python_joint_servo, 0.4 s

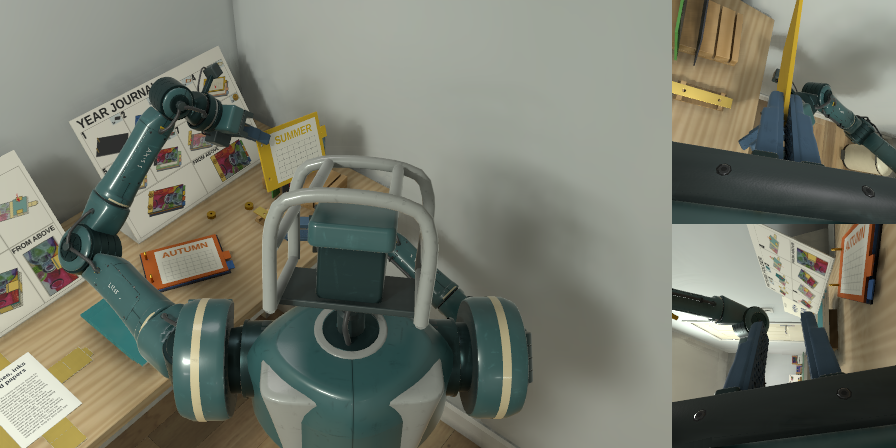R joints 41 11 -45 87 -65 49 11, 458 134 107, -6 99 8, 20 9 -98, 30. L joints 88 47 -46 94 -77 85 20, 512 159 299, 35 -67 -66, -60 -70 39, 4. Torso joints 251. Base. Camera -556 30 1071, 73 -1 -68, -1 -100 0
right.servo_j([0.723, 0.187, -0.778, 1.523, -1.136, 0.849, 0.186])
right.gripper.move(0.030)
left.servo_j([1.531, 0.813, -0.794, 1.634, -1.351, 1.483, 0.343])
left.gripper.move(0.004)
torso.move(0.251)
base.move(0.000, 0.000, 0.000)

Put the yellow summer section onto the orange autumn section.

right.servo_j([0.669, 0.172, -0.495, 1.431, -0.841, 1.158, -0.221])
left.servo_j([1.543, 0.849, -0.729, 1.517, -1.107, 1.647, 0.360])
left.gripper.move(0.000)
